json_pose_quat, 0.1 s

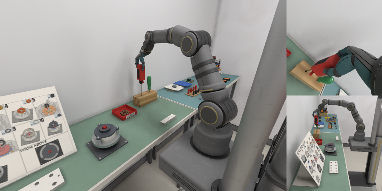R 598 -115 267, 0 -11 -99, 100 -1 0, 36, tips 19 14 105, 16 62 105, 2 61 106. Base. Camera -71 489 453, 67 -63 -39, -68 -73 -1
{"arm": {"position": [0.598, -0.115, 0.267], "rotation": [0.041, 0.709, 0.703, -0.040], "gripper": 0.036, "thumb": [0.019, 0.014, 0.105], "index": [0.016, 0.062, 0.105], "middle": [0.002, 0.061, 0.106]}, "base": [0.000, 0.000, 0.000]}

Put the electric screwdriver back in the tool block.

{"arm": {"position": [0.598, -0.114, 0.263], "rotation": [0.041, 0.709, 0.703, -0.039], "gripper": 0.021, "thumb": [0.017, 0.037, 0.100], "index": [0.017, 0.047, 0.102], "middle": [0.003, 0.055, 0.104]}}
